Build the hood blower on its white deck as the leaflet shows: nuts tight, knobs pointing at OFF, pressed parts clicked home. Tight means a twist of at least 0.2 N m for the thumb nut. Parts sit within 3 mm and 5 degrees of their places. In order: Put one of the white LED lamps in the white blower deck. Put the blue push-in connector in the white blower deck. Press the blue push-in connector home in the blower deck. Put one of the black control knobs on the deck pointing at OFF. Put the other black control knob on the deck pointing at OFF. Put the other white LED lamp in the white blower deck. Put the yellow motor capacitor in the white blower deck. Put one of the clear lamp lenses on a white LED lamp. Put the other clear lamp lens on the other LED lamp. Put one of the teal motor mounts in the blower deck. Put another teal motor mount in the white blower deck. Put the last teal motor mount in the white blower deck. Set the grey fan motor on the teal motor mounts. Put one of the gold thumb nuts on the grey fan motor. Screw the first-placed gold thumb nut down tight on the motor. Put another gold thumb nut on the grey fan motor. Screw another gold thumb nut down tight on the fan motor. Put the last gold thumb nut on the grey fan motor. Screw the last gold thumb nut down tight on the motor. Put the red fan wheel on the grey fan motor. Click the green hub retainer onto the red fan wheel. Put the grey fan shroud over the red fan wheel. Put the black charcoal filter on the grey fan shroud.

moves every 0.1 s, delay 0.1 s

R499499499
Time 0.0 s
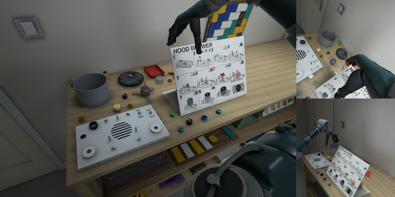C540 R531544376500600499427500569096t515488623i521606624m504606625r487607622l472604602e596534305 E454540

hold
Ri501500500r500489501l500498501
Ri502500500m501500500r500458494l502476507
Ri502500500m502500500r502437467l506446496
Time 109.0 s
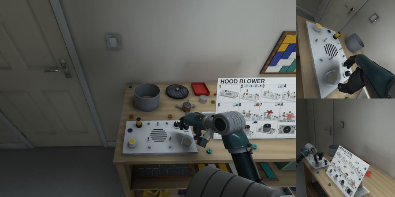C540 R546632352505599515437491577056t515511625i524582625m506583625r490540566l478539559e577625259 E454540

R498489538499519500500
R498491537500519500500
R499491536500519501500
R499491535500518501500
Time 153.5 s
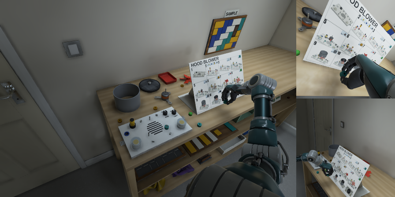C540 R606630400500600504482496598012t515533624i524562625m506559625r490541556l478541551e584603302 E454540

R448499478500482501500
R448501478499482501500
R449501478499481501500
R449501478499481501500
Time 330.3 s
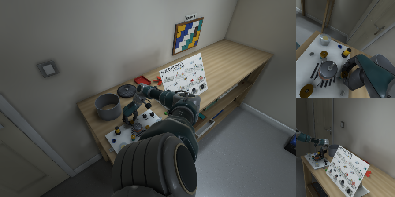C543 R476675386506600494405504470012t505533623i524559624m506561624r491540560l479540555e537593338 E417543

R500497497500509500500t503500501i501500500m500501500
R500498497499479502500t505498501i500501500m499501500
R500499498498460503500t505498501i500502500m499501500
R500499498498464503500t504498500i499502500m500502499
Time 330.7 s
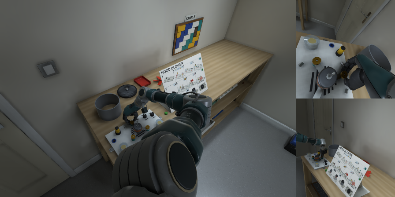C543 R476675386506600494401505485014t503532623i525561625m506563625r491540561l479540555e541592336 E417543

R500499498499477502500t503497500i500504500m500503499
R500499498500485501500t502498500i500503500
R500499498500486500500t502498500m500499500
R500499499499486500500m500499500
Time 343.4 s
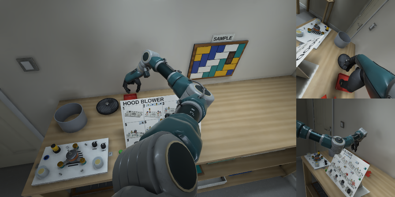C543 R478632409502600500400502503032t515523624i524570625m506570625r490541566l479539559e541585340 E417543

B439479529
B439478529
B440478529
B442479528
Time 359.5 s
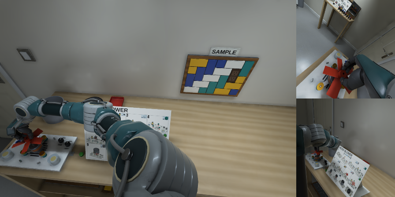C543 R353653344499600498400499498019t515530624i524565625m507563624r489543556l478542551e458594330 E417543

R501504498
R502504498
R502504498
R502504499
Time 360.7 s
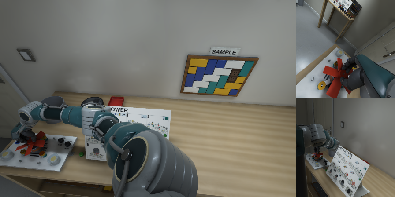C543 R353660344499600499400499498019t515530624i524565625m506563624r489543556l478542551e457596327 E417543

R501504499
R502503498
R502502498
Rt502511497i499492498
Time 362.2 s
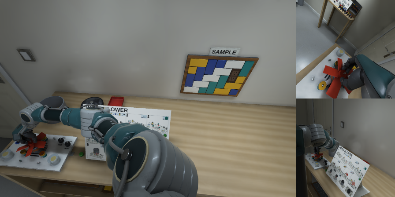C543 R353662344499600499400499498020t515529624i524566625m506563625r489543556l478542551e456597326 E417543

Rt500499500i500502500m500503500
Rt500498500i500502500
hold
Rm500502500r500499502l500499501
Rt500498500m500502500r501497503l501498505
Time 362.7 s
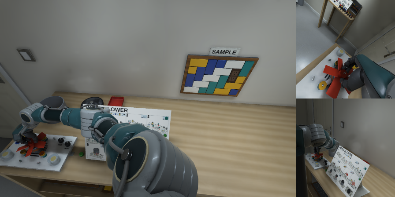C543 R353662344499600499400499498025t515527624i524569625m506566625r489543556l478542551e456597326 E417543

Rm500502500r500498506l500499503
Rr500499504l501498505
Rl501499504
Rr500500502
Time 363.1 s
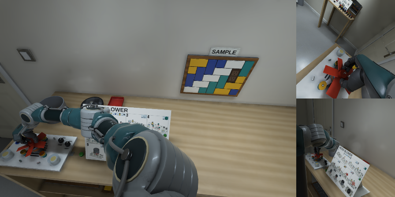C543 R353662344499600499400499498028t515525624i524569625m506568625r490540561l478540556e456597326 E417543

R504491497500501500500r500500502
R508477495500503500500r500500502l500500502
R519473489502507500500t501501500i500498500r500500503
R532481480503512499500t501507499i500496499m500497499r500500501l500500499
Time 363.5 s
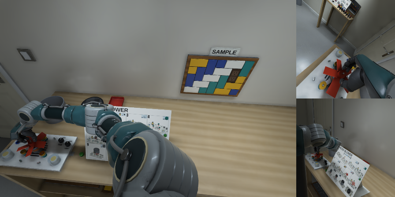C543 R355657343499600499400499501028t515525624i524569625m506568625r490540564l479539559e459596329 E417543

R541492474503516499500t500501500i500499500m501500500r500500502l501500500
R543498473502518500500t500499501
R543504477502518500500
R543510484503518499500m500500501
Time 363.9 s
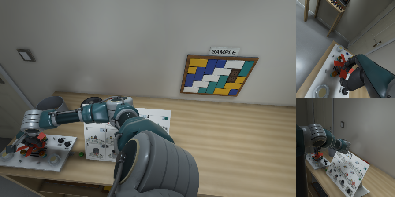C543 R372654334499600504403498524026t515527624i524567625m507568625r490540566l479539559e476597339 E417543

R543515492503519498500
R543519498503519498500
R542521504503518497500
R541523507502517497500
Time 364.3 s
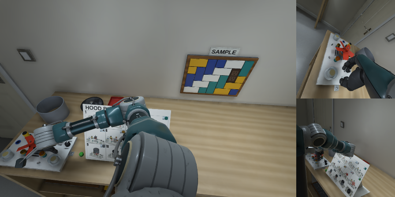C543 R390660332503600508413498549027t515526625i524567625m506568626r490540566l479539559e488600341 E417543

R538523510502516498500
R533521510502514498500e515500502
R526517508501510498500
R519513505501507499500
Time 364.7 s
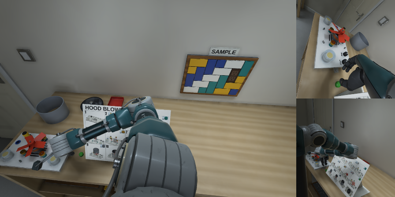C543 R405670336508599510425499567026t515526625i524567625m506568626r490540566l479539559e496601342 E417543

R513508503501505499500
hold
R502500499
hold
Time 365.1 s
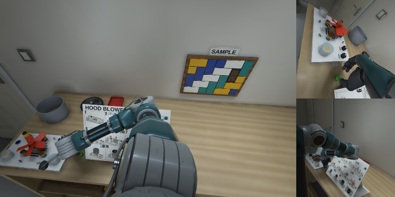C543 R409673338509599510429499571026t515526625i524567625m506568626r490540566l479539559e498601342 E417543

hold
hold
hold
R500499500
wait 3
R505508499
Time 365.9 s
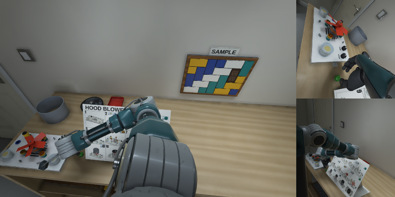C543 R409673338509599510429500571026t515526625i524567625m506568626r490540566l479539559e498601342 E417543

R508517499
R508521500
R505519501
R503514501
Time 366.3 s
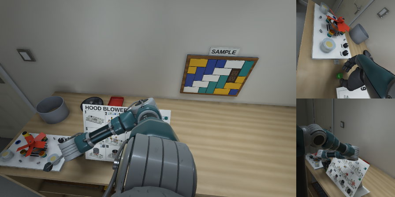C543 R411678338510599510429500571026t515526625i524567625m506568626r490540566l479539559e499603341 E417543

R502509500
R501505499
hold
hold
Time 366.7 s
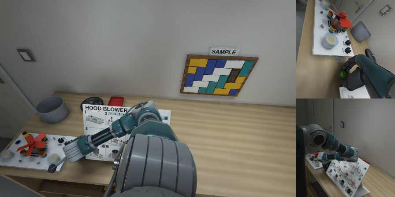C543 R412683339509599510429500571026t515526625i523567625m506568626r490540566l479539559e500605339 E417543

Rt500504500i500497500m500497500
Rt500506500i500495500m500494500
Rt500506500
Rt500506500i500494500m500494500
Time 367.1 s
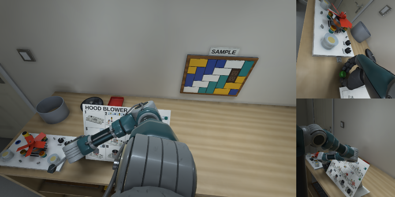C543 R412683339509599510429499571019t515530625i523565626m506564626r490540566l479539559e499605339 E417543

Rt500505500i500494500m500495500
Rt500504499i500498499m500498499
Rt501510497i499496498m500497498r500500498l500500498
Rt502515494i499494497m499495497r500500497
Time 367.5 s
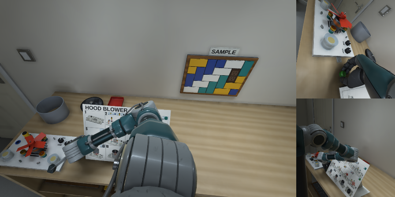C543 R411683339509599510429499571015t515532625i524563626m507560626r490540566l479539559e499605339 E417543

Ri499492498l501500497
Rt501514495i499490497m499493497r500500497
Rt501513496r500500497l501500498
Rm500495498l500500498
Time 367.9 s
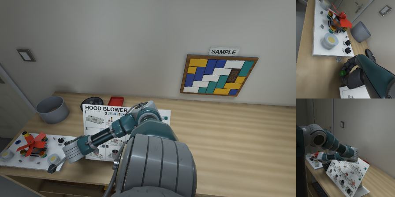C543 R412683339509599510429499571011t515535624i524564626m505558624r490540562l479539556e499605339 E417543

Rm501497499r500500497l500500498
R500497498
R497484497500497501500r500501497l500501498
R491468496500495501500t502510497m500498499l500501498
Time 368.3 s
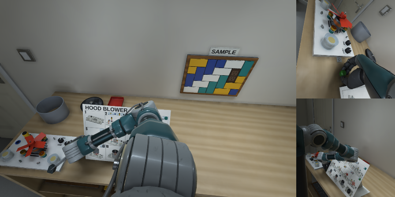C543 R411682338509599510429500570010t515535624i525563625m506558624r490540559l479539554e499605339 E417543

R480462492499491502500t502508498i498491498m500499500r500501498l500501498
R468463488499487502500r500501498e485489506
R461466486499485503500l500501499e480492503
R458469486498484503500r499501499
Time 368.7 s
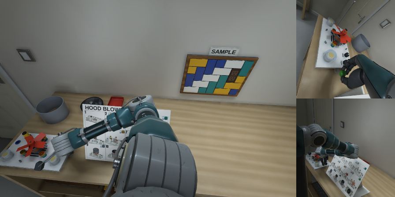C543 R401667335505599510419498559011t515534624i525563626m506558625r490541557l478541552e496600342 E417543

R457473490498484503500
R455475496498483503500t502510497r500502499
R453480504497483503500t502512497i498490497m500498499
R452485511497484503500t503513496
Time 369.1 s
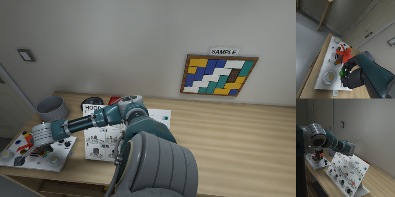C543 R381656332499600507407496537011t515534624i525563626m506558625r490543556l478541551e486599341 E417543

R454490517497485503500t503513496i497489496m500497499
R458494520497486503500
R466497520498488502500
R473499517499491502500m500498499
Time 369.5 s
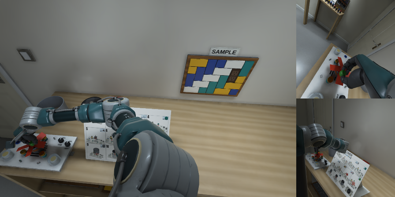C543 R362653339495600502402495517011t515534624i524563626m506557625r490543556l478541551e473597337 E417543

R480499513499494502500
R486499509499496501500
R494499504500498501500
Rt502511497i498489497m500499500
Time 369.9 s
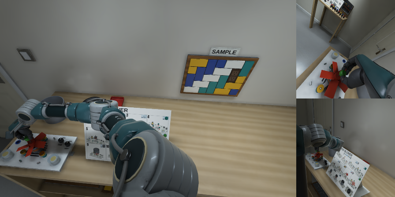C543 R353653344494600499401494509011t515534624i524563626m506557625r490543556l478541551e463595332 E417543

Rt501509497i498490497m501500500
hold
R501500498
hold
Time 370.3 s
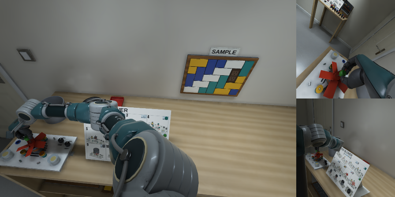C543 R353653345493600500401493508011t515534624i524563626m507558625r490543556l478541551e462595332 E417543

R501500498501500500500
R501501498502500500500
R501502498502500499500
R502503498503500499500
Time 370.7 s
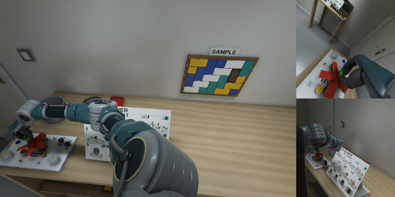C543 R353654344493600501401493508011t515534624i524563626m507558625r490543556l478541551e462595332 E417543

R502503498
R502504498
R501504499
R501504499
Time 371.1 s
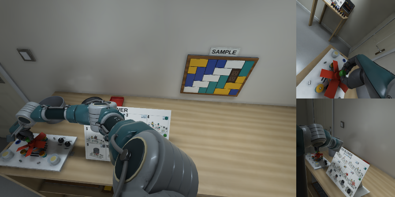C543 R353656344494600504401494508011t515534624i524563626m507558625r490543556l478541551e462596331 E417543

R501503498
R502503498
R502504498
R501504498
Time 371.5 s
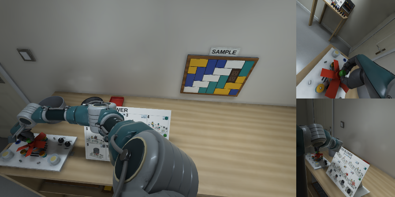C543 R353658344494600504401494508011t515534624i524563626m507558625r490543556l478541551e461597331 E417543

R501503498
R501503498
R502503499
hold
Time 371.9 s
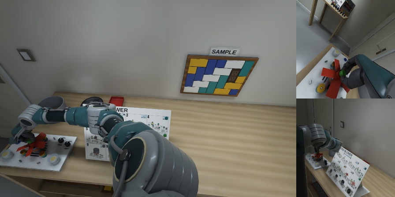C543 R353659344494600504401493508011t515534624i524563626m507558625r490543556l478541551e461597330 E417543

R501499498t502512497i498489497m500499500
hold
hold
Ri498489496
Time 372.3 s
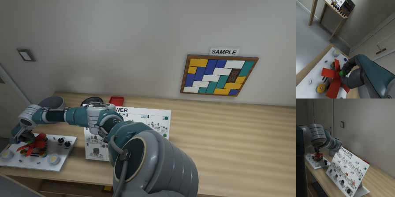C543 R353659344494600504401494508011t515534624i524563626m506558625r490543556l478541551e461597330 E417543

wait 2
R502502499t503516495i498487496m500498499r499500500
R502504499t504524490i497483494m499493497r499500501
R502506499t505526489i497482493m499493496
R501507499t505527489i497481493m500492497
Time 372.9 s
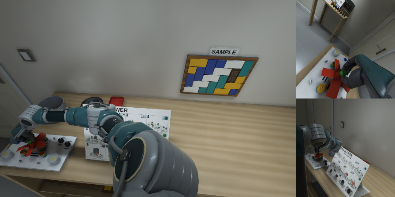C543 R353659345494600504401493508009t514535624i524563626m506557624r490543556l478541551e460597330 E417543

R501509499i497480492r500500499
R501511499m500494498
hold
Rt504523491i498487496m499494496
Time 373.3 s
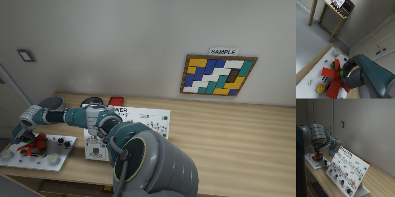C543 R352660345493600504401493508008t514535624i524562625m506554624r490543556l478541551e459598330 E417543

R502509498
hold
Rt505525490i497484495
R502510498
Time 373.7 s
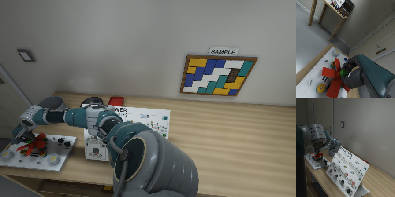C543 R352660345493600504401493508007t513536624i525563626m505553622r490543556l478541551e459598330 E417543

R501512498
hold
R501512498
hold
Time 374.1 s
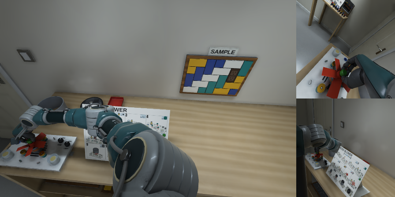C543 R352661345493600504401492508006t513536623i525563626m505553622r490543556l478541551e458598330 E417543

Ri496485495m500494498
R501511498
R502506499
R502501499500500500500t504518494i498489497m500496498
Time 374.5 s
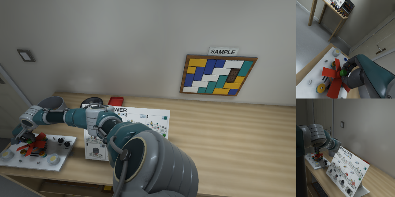C543 R352660345493600504401493508006t512536623i524563626m505553623r490543556l478541551e458598329 E417543

R502500499t501506498i500496499m500499499
Rt500499500i501500500m500501500
Rt500499500i500501500m500501500
Rt500498500i499502500m500502500
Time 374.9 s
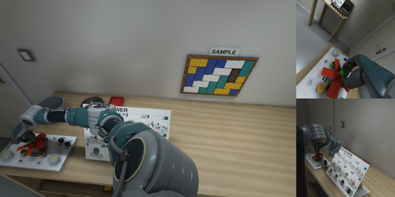C543 R353660345493600503401492508009t512535624i525564626m505554623r490543556l478541551e461598330 E417543

Rt500498500i499502500m500503500
Rt500494500i499505499m500508500r500499501l500499501
Rt502491501i499506499m500513502r500499502l501498503
Rt503491500m501514502r500498506l501498506
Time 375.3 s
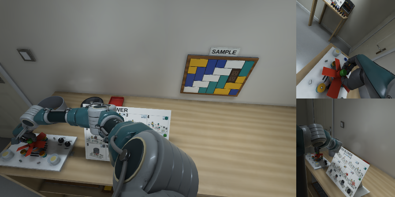C543 R353661345493600503401493508017t512531624i524568626m505559622r490542556l478541552e461598330 E417543

Rt502496501i499500500m501511503r500499504l500500504
Ri500497500m501502501r500499507l500500502
Rm500498500l500500502
Rm500497500r500499503
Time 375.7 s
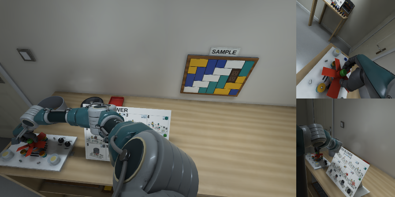C543 R354661345493600503401493508030t515525625i523569625m506570625r490541563l478540556e461598330 E417543

Rr500500502
Rr500500501l501500502
R501497498
R500486497499500499500
R500475496497500497500
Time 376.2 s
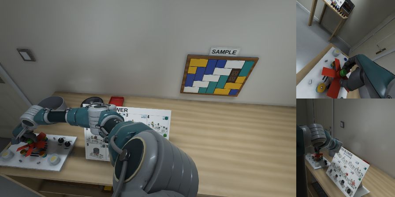C543 R354660344493600503401493508028t515525625i524568625m506568625r490540566l479539559e462598330 E417543

R500480497
R501492497
hold
Rt500504500i500498500m500497500
Rt500510500i500492500m500491500
